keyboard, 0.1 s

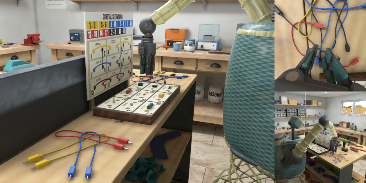R 54 279 1384, 0 100 0, 78 0 -63, 24. Base. Camera 1219, 0 27 96, 100 -2 0

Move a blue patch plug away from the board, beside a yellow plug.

> a1 f1 s1
